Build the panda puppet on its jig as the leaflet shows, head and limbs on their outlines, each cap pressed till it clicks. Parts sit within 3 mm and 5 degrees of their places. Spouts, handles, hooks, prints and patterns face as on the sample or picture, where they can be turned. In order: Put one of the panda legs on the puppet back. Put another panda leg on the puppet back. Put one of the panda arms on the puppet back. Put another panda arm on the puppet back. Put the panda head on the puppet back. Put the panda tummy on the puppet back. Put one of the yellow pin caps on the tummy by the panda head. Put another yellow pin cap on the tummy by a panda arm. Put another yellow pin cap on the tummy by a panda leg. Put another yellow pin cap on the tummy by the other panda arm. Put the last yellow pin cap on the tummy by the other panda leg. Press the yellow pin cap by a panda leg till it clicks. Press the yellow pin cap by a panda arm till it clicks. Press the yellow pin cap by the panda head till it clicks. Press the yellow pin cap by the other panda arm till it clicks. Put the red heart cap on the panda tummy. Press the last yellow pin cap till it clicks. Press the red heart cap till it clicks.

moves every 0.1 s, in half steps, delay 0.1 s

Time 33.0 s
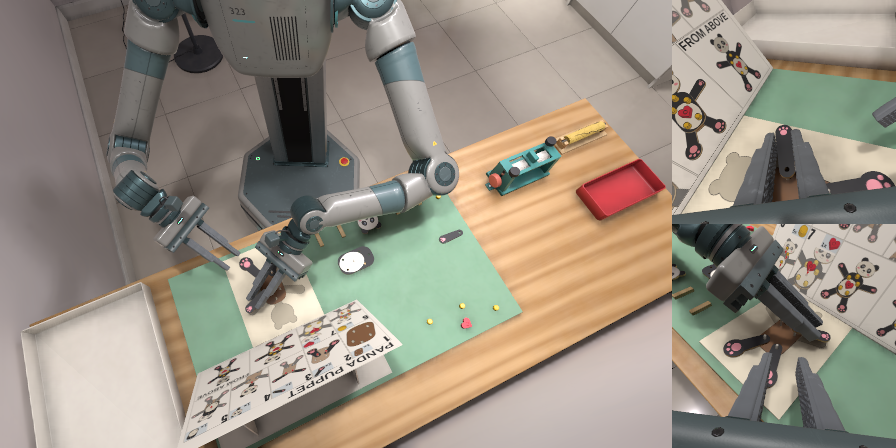C566 R439728324566565461449500414031e356731410 L453737301448561439424500565020e564708376

hold
L503498503
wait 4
L503500501500496500500
L503504501500492500500
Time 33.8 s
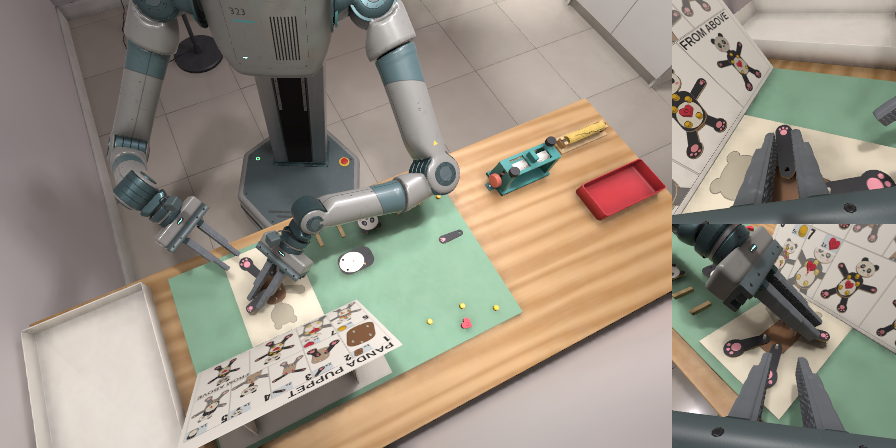C566 R439727324566565461449500414031e356731410 L453737301448561439424500565020e565708376

L503510501
L501516502
L501522502
L501522502
